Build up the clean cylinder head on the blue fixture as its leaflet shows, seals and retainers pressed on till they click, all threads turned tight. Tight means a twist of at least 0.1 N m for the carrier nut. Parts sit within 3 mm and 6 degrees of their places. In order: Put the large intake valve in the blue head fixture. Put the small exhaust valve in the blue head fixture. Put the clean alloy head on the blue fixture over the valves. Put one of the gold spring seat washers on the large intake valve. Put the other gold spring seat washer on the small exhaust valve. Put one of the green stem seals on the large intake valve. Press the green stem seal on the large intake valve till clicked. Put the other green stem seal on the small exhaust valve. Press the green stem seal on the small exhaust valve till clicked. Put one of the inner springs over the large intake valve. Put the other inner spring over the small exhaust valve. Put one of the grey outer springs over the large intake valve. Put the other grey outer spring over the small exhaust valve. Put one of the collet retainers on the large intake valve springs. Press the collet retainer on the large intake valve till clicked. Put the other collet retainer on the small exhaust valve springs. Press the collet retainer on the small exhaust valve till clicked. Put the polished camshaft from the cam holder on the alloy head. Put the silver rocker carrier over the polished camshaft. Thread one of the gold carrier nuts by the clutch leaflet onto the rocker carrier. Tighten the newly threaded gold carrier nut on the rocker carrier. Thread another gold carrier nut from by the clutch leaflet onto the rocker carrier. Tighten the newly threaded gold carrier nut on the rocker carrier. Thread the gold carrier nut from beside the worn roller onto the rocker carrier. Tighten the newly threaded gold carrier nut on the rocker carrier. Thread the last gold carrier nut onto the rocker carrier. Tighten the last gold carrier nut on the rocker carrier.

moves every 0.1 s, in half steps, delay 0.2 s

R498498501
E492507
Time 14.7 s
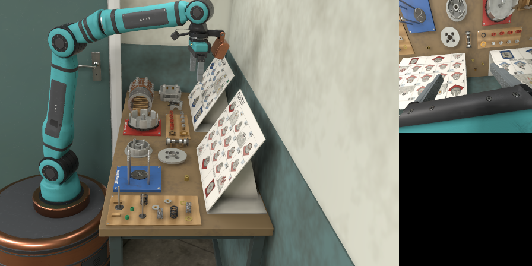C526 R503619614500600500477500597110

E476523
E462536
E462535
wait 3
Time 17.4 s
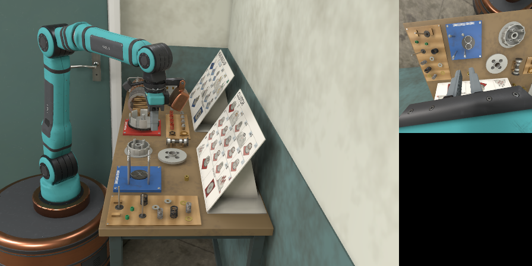C526 R468648545500600501478499597017

R425562362
R430562369
R437558381
R456556416
R474550453
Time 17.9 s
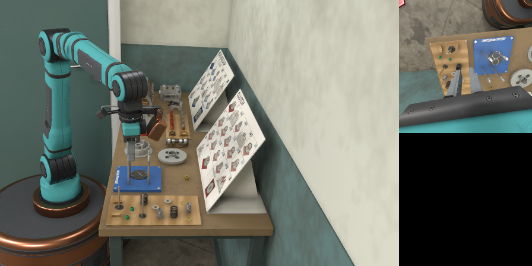C526 R453661517500600501478499597017

R489534483
hold
hold
hold
R498498501
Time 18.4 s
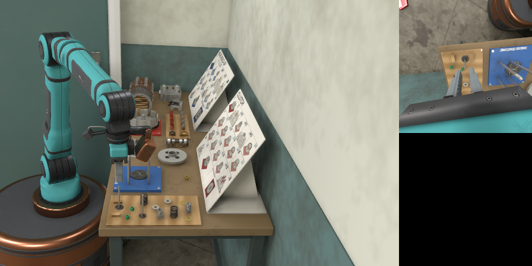C526 R449669509500600500478500597017

hold
hold
hold
hold
R495494503
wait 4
R498514501
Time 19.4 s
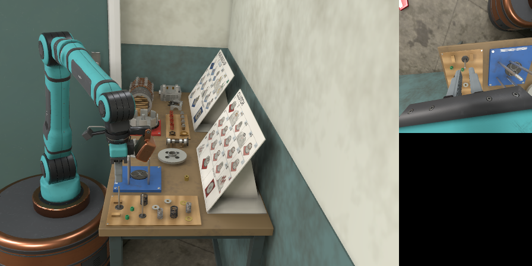C526 R449669509500600500478500597017

R498532500500500498500
R498546500
R498550500
R498544501
R498536501
R498522501
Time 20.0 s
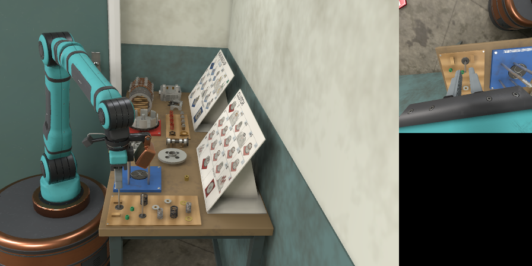C526 R449676508500600500478500597017

hold
hold
hold
hold
R498498501500500500482
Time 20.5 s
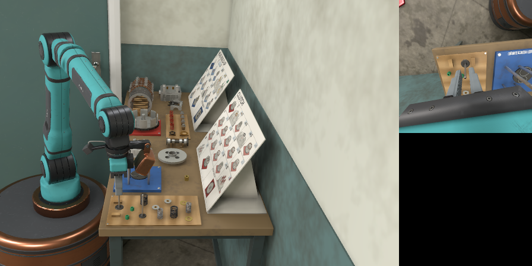C526 R449680509500600500478500597017

hold
hold
hold
R498482501
R498456501
R498416501
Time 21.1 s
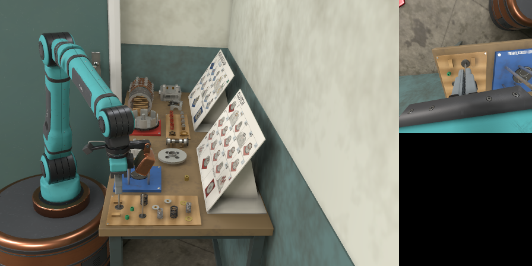C526 R449680509500600500478500597003

R498378501
R498350501
R497338503
R499340520
R504350546500504500500
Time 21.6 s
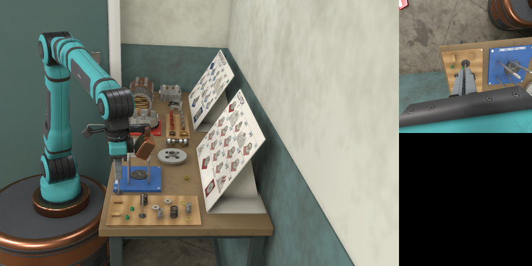C526 R449661508501600500477500597003

R507376584500506500500
R512412620500510500500
R516452647500512500500
R516480660500516500500
R516508655500516500500
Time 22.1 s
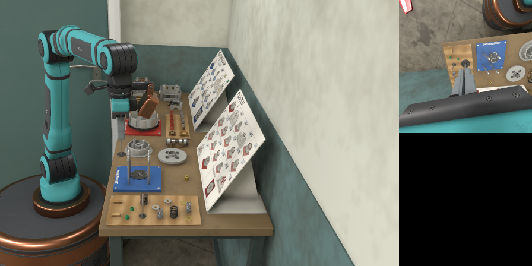C526 R451635522500600500481500598003

R514532640502514500500
R509560610502510500500
R507584577
R503598547
R502606524
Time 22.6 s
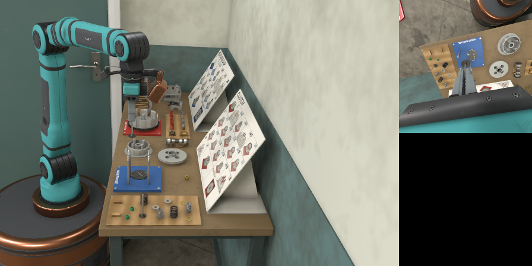C526 R454640550499600499490500600003

R499608510
R498610504
R498600502
R498580502
R498552502
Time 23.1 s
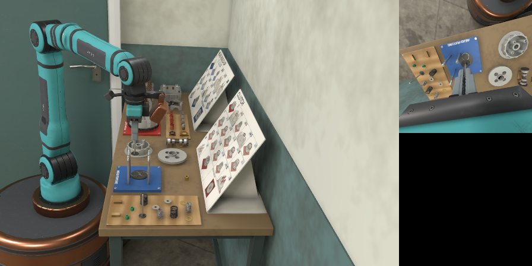C526 R455662554499600500491500600003

R496526502
hold
R498500502
hold
hold
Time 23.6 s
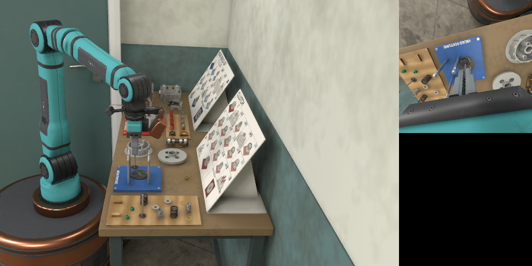C526 R454671554500600500491500600003

hold
hold
R498508500500500498500
R498520500
R498528500
R498528500500500498500
